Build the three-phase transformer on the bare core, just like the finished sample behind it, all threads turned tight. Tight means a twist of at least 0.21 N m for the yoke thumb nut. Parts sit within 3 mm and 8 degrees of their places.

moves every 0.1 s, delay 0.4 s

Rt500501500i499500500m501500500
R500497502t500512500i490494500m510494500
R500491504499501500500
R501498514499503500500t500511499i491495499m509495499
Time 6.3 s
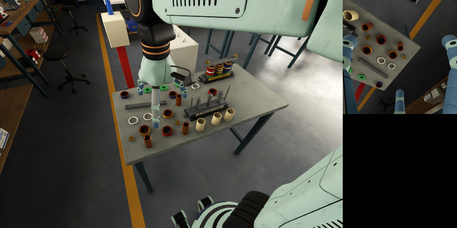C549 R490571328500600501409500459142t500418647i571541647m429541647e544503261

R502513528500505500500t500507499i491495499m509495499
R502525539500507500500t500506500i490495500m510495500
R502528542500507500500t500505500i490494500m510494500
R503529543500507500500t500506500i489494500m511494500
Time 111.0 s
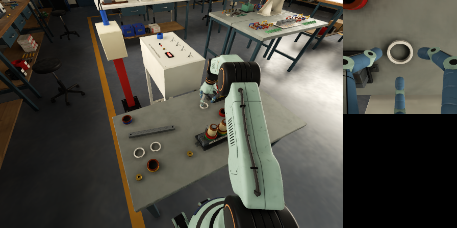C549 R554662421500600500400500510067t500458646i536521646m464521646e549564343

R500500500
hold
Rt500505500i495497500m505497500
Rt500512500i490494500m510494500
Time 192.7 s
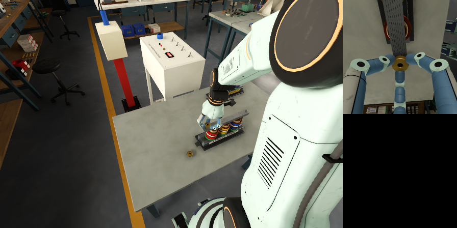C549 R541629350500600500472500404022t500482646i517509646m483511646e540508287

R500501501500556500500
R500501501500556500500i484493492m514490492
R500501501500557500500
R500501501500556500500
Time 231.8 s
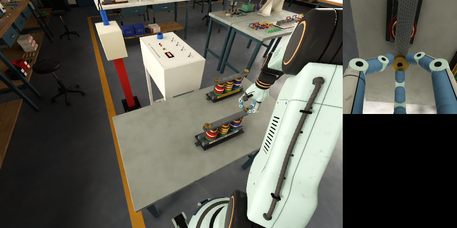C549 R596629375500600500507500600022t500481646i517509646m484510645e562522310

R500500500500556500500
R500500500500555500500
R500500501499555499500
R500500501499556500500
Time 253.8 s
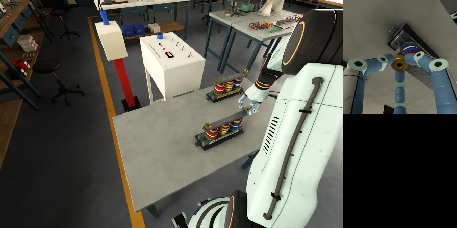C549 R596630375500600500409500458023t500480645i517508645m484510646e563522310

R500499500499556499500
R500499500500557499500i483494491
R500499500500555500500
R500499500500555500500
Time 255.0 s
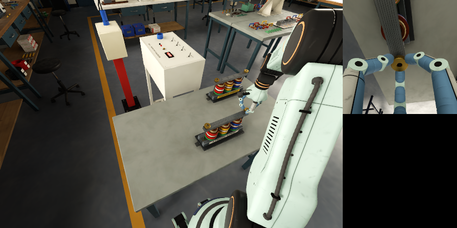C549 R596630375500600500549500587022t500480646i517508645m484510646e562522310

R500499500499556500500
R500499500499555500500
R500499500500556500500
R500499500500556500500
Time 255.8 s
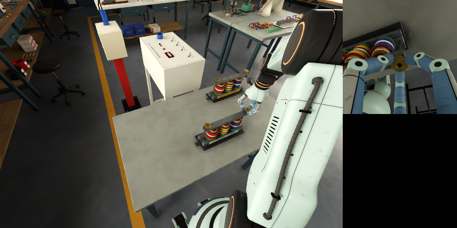C549 R596630375500600500582500442022t500480646i516509645m484510646e563523310

R500498500500556499500
R499498500500542500500
R499499500500521500500
hold
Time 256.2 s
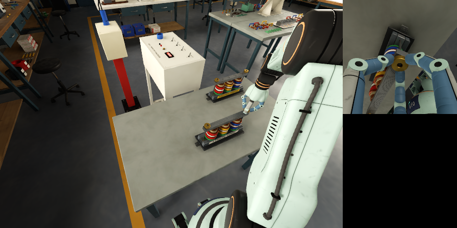C549 R596630375500600500522500402022t500481645i516509645m484510646e563523310

hold
R500498500500498500500t500508496i487496494m512492493
R500498500500492500500t500503499i495499498m504497498
R499498500500474500500t500499500i501500500m499501500
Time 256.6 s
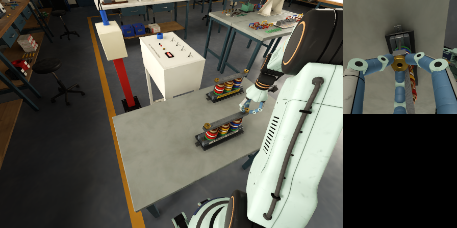C549 R596630375500600500472500404022t500480645i516509645m484510646e562522310

R499499500500455500500t500497500i503501500m498502500
R500499500500446500500t500496500i504501500m497502500
R500500500500446501500m498502500
R500500500500444501500t500499500
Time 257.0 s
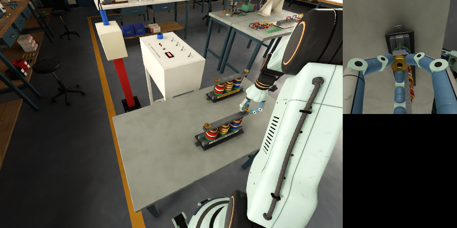C549 R596630375500600500490500401024t500479646i517510646m482510646e562522310

R500500500501445500500t500499500i501501500m498501500
R500500500501445500500i502501500m498501500
R500500500500445500500t500498500
R500500500500444500500t500498501i502501501
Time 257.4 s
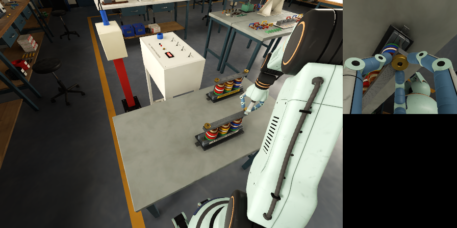C549 R596630375500600500566500425031t500476646i520511646m480512646e562522310

R500500500500444501500i501501501
R500500500500445501500
R500500500501446500500m499500500
R500500500501444500500
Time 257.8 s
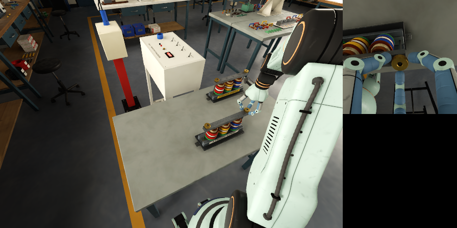C549 R596630375500600500600500498035t500474646i522512646m478513646e562522310

R500500500500444500500
R500500500500445500500
R500500500500446500500
R500500500500444500500
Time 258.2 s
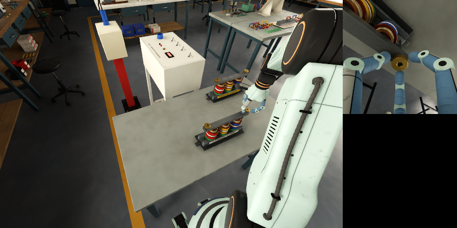C549 R596630375500600500568500573037t500473647i523513647m477513646e562522310

R500500500500444501500
R500500500500445501500
R500500500501445500500
R500500500501445500500
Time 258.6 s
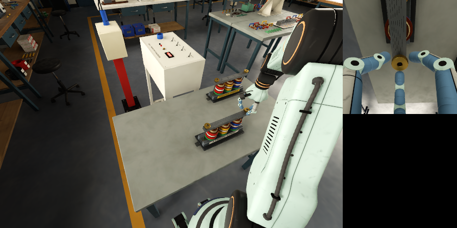C549 R596630375500600500492500600037t500473647i523513647m477513646e562522310

R500500500500446500500
R500500500500445500500
R500500500501445500500
R500500500501444500500
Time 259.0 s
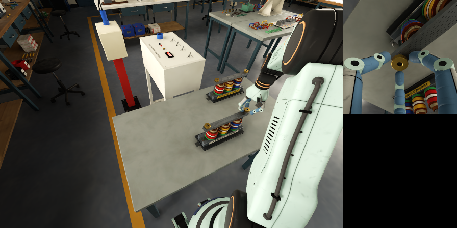C549 R596630375500600500427500569037t500473647i523513647m477513646e562522310

R500500500500445500500
R500500500500446500500
R500500500501449500500
R500500500501468500500
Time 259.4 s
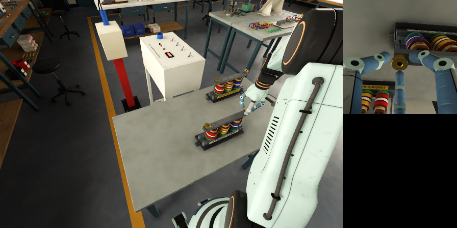C549 R596630375500600500402500482037t500473647i523513647m477513646e562522310

R500500500500489500500
hold
R500500500500500500500
hold
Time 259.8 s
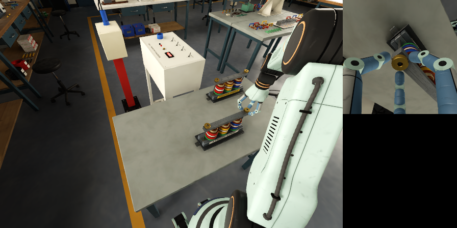C549 R596630375500600500435500424037t500473647i523513647m477513646e562522310

Rt500506500i495497500m504498501
Rm508496501
Rt500506500m504498500
Rt500505500i495497500m505497500
Rt500504498i495497498m505497497
Rt500509496i489494494m512493494
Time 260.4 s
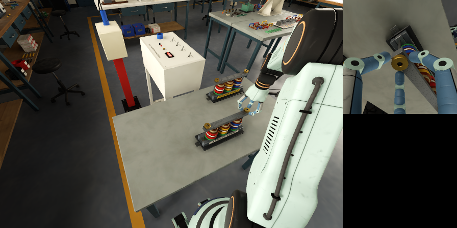C549 R596630375500600500436500423033t500476647i521512647m478512647e562522310

Rt500513493i484491490m517490490
Ri484491491
R500499500500504500500t500513494i484491491m517491491
R500499500500523500500
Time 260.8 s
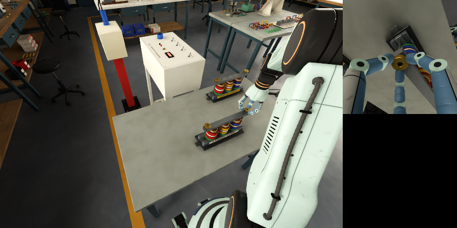C549 R596630375500600500436500423024t500480647i517510647m482510647e562522310

R500499500500543500500t500513494i483490490m518491490
R500499500499552500500i482490490
R500499500499554500500t500515493i481490489m519490489
R500499500500554500500t500516492i479489487m521488487
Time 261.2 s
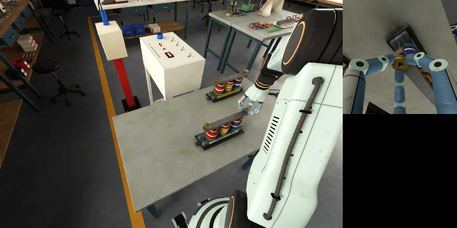C549 R596630375500600500431500428022t500481646i517509646m483509646e562522310

R500499499500555500500t500517491i478488486
R500499500499554500500m521488487
R500499500499554500500
R500499500500554500500
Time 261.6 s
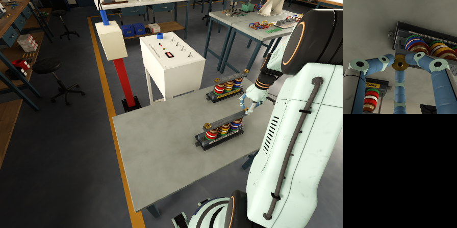C549 R596630375500600500400500496022t500481646i517509646m484509646e562522310

R499499500500554500500
R499498500499555500500
R499498500499554500500
R499499500500554500500
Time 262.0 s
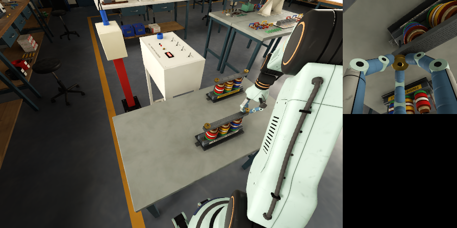C549 R596630375500600500436500577021t500481646i517509646m484509646e563522310

R499499500500554500500
R500498500500554500500
R500498500500551500500
R499498501500531500500
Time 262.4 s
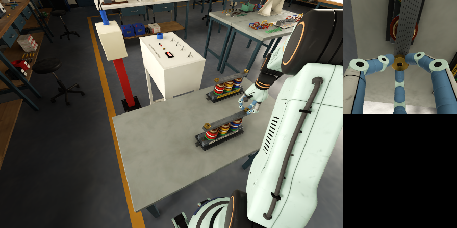C549 R596630375500600500513500599021t500481646i517509646m484509646e562522310

R499498501500511500500i476490486
hold
hold
R500498501500515500500
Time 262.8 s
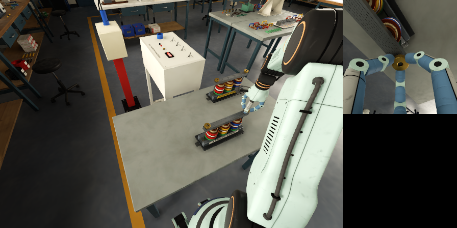C549 R596630375500600500572500570022t500481646i518508646m485510646e562522310

R500498501500527500500m519486488
R500498501500519500500
hold
R500498501500501500500
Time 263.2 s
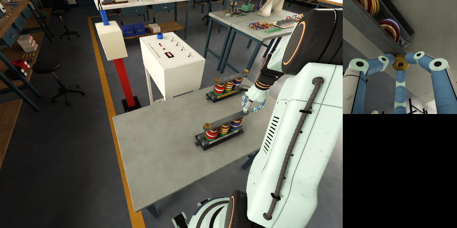C549 R596630375500600500575500566021t500481646i517508646m485510646e562522310

hold
R500498501500504500500
R500498501500521500500
R500498501500536500500
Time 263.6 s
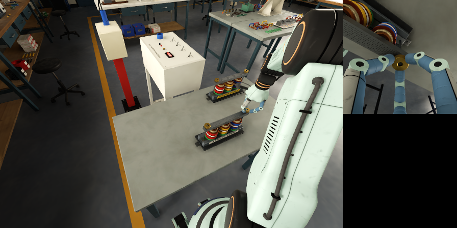C549 R596630375500600500588500547021t500481646i517509646m484509646e563522310

R500498501500528500500
hold
R500498501500502499500i475491486m519486488
hold
